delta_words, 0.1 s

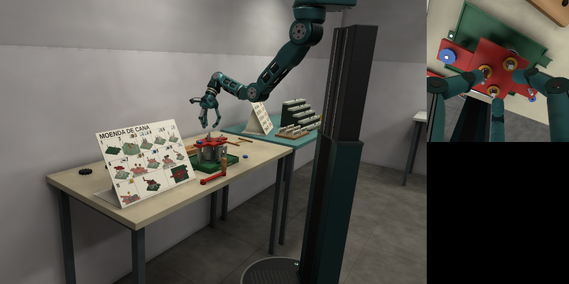R -11 364 1642, 0 100 2, 65 -2 76, 44, tips 0 -30 153, 26 15 153, -26 15 152. Base. Camera 576, 1 27 96, 100 -4 0

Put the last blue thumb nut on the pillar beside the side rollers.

R right 13 down 9 away 33 tipaway 1 ccw 17 open 1i500500500m500500499
